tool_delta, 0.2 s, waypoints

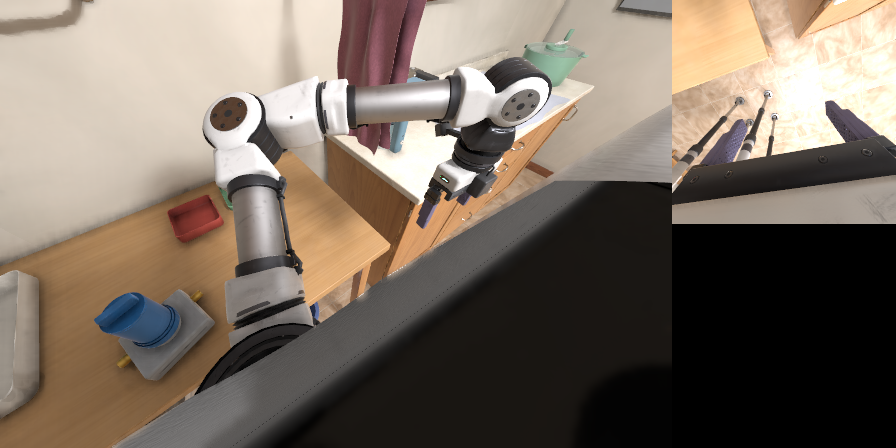R 223 347 310, 0 100 0, 85 0 52, 110. Base. Camera 560, 0 79 62, 100 0 0

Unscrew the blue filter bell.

R515479500500500502500 B500500500
